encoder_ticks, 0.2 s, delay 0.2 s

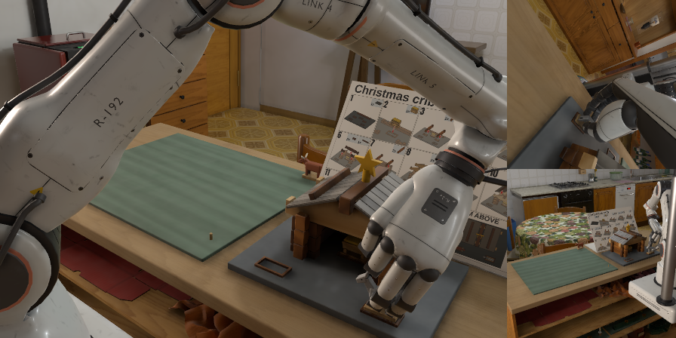R joints 32 37 84 -43 117 96, 475 -262 62, 8 38 -92, -99 -10 -12, 10, tips 22 52 177, 34 84 178, 9 82 178, -15 61 79, -31 59 72. Torso joints 474. Base. Camera -101 -455 502, 72 57 -39, 62 -78 1
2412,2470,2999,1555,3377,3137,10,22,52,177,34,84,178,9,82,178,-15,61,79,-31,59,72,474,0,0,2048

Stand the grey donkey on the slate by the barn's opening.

2410,2532,2925,1489,3484,3074,0,22,56,175,33,82,177,9,80,176,-14,61,79,-30,59,72,474,0,0,2048
